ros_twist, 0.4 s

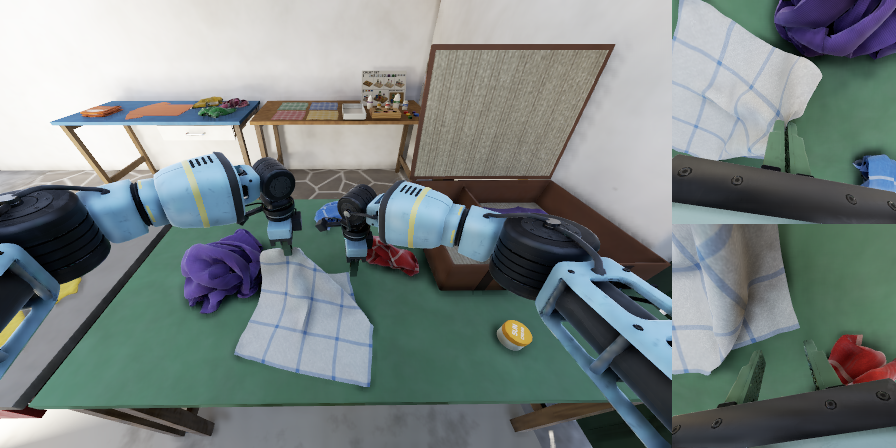R 569 -46 872, -1 1 -100, 100 4 -1, 48. L 565 125 938, -1 0 -100, 99 10 -1, 2. Base. Head 0 41. Camera 170 0 1375, 75 0 -66, 0 -100 0

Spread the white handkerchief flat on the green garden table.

right_twist: {linear: {x: -0.003, y: 0.032, z: -0.119}, angular: {x: -0.01, y: -0.01, z: 0.11}}
right_gripper: {position: 0.048}
left_twist: {linear: {x: 0.000, y: 0.000, z: 0.000}, angular: {x: 0.00, y: 0.00, z: 0.00}}
left_gripper: {position: 0.001}
cmd_vel: {linear: {x: 0.000, y: 0.000}, angular: {z: 0.000}}
head: {pan: 0.00, tilt: 0.00}
